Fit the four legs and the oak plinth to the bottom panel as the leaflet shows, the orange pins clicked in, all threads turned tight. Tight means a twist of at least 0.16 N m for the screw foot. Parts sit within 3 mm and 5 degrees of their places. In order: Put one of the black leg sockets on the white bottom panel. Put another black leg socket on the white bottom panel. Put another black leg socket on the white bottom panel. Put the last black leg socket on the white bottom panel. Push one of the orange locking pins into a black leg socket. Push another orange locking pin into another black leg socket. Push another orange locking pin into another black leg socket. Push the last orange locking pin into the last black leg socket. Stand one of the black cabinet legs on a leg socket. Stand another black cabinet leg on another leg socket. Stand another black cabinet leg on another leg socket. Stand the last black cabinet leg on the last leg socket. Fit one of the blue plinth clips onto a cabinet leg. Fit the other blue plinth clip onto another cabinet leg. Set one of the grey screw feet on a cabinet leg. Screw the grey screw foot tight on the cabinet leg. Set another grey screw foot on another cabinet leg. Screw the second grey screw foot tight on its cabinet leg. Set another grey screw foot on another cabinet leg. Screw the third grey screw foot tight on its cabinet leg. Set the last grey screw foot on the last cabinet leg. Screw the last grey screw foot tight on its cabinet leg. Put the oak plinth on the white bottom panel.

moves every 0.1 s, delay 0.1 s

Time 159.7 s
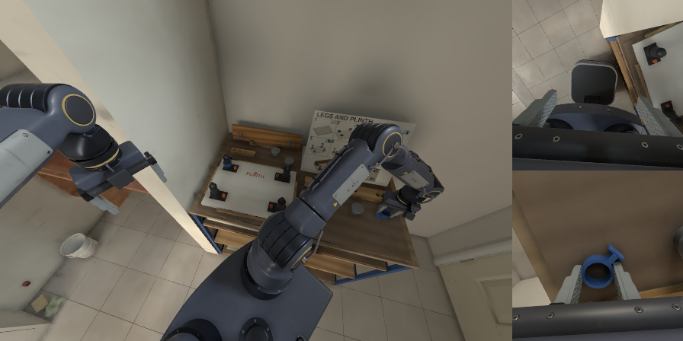C552 R637678328500600500408500539041e572575331 L426593303500600500569500573110e425533224 E454552

R499488500
R496477501500501500500
R484476505500506500500
R469480511500510501500
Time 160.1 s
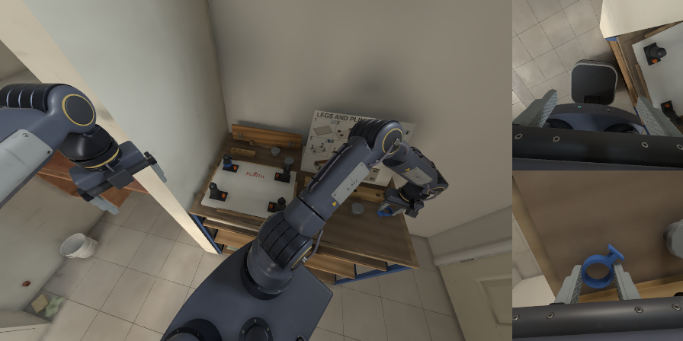C552 R636672328500600500409500541041e570572331 L426593303500600500569500573110e425533224 E454552

R457483517500514501500
R449484521500517500500
R445484522500518500500
R446484521500518501500e460473498
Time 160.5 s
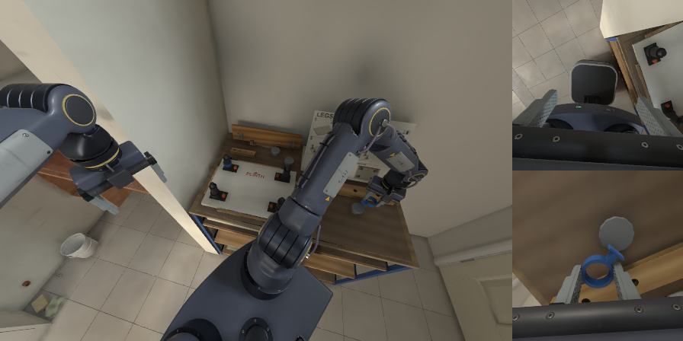C552 R617664336501600501420500560041e557559332 L426593303500600500569500573110e426533224 E454552

R445484521500518501500
R447485521500519501500
R447485522500525501500
R448486522500531501500
